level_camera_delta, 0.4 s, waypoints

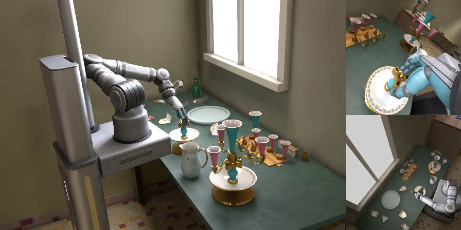R -3 620 1434, 20 98 7, 32 0 -95, 51, tips 13 7 104, 20 71 105, 5 71 105. Base. Camera 761, -3 38 92, 100 7 0

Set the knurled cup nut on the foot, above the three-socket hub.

R554474493500481498501t500499500i500500500m500500500 B500500500
